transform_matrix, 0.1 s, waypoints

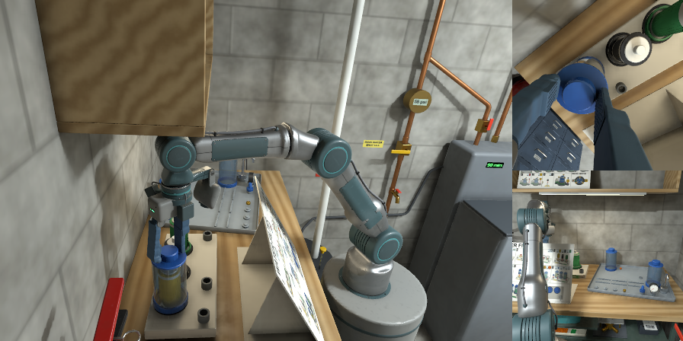R 461 459 191, 0 0 -100, -35 -94 0, 53. Base. Camera 51 1014 720, 34 -84 -42, -91 -40 7
matrix: 0.937 -0.351 0.000 0.461 -0.351 -0.937 0.004 0.459 -0.001 -0.004 -1.000 0.191; gripper: 0.053
base: 0.000 0.000 0.000

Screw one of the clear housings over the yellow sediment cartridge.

matrix: 0.994 0.109 0.005 0.472 0.109 -0.994 0.002 0.459 0.005 -0.002 -1.000 0.191
base: 0.001 0.001 -0.001
